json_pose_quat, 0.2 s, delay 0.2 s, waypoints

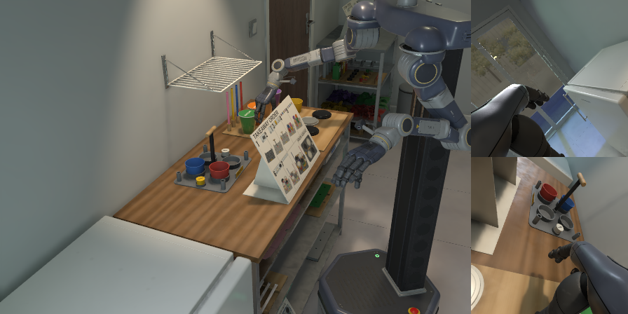R 391 -511 111, 1 3 -100, 81 58 2, 96, tips 15 -10 123, 24 104 125, 6 105 125, -10 40 66, -21 39 60. L 360 388 286, 43 25 -87, -75 -43 -50, 96, tips 15 12 123, 21 -106 124, 4 -106 125, -13 -107 122, -28 -104 102. Base. Camera 828 1459 1009, -12 -87 -48, -99 16 -5
{"right": {"position": [0.391, -0.511, 0.111], "rotation": [0.002, -0.458, -0.889, -0.015], "gripper": 0.096, "thumb": [0.015, -0.010, 0.123], "index": [0.024, 0.104, 0.125], "middle": [0.006, 0.105, 0.125], "ring": [-0.010, 0.040, 0.066], "little": [-0.021, 0.039, 0.060]}, "left": {"position": [0.360, 0.388, 0.286], "rotation": [0.224, -0.836, 0.485, -0.129], "gripper": 0.096, "thumb": [0.015, 0.012, 0.123], "index": [0.021, -0.106, 0.124], "middle": [0.004, -0.106, 0.125], "ring": [-0.013, -0.107, 0.122], "little": [-0.028, -0.104, 0.102]}, "base": [0.000, 0.000, 0.000]}

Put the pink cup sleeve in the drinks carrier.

{"right": {"position": [0.303, -0.611, 0.102], "rotation": [0.085, -0.568, -0.817, -0.038], "thumb": [0.015, -0.011, 0.123], "index": [0.024, 0.103, 0.125]}, "left": {"position": [0.360, 0.387, 0.287]}, "base": [-0.001, -0.001, 0.000]}
